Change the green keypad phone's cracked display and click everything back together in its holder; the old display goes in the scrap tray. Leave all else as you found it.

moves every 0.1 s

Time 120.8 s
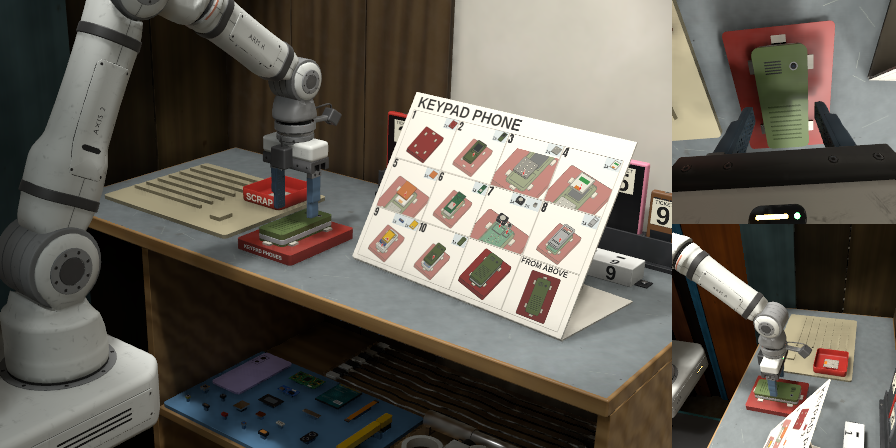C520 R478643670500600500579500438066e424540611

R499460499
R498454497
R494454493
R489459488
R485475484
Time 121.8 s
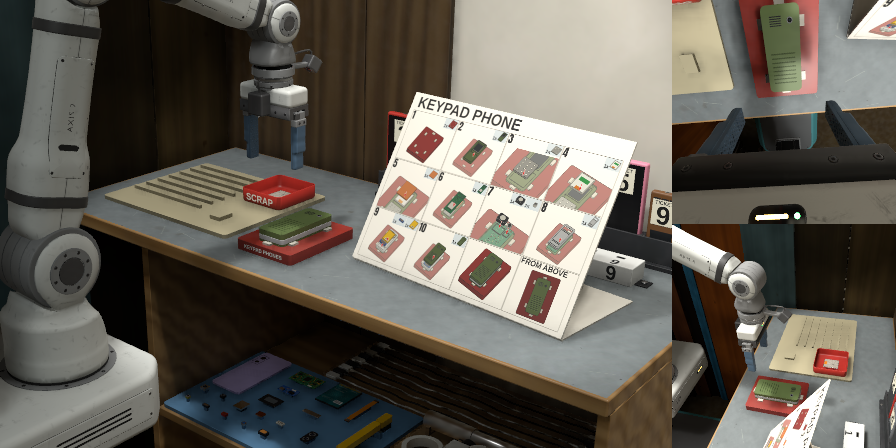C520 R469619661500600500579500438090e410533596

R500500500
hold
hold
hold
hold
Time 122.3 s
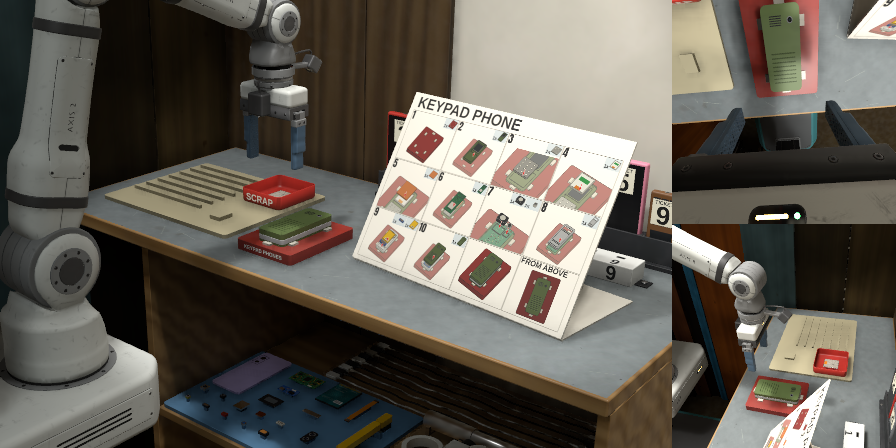C520 R469619661500600500579500438090e410533596

hold
hold
hold
hold
hold
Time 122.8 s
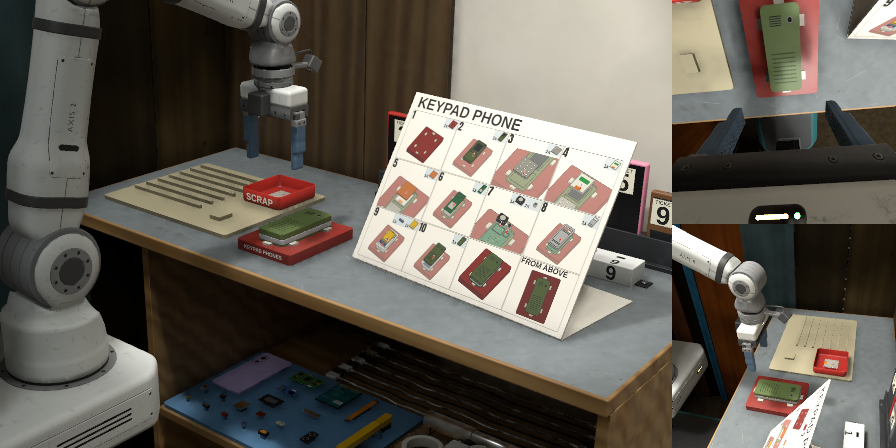C520 R469619661500600500579500438090e410533596

done
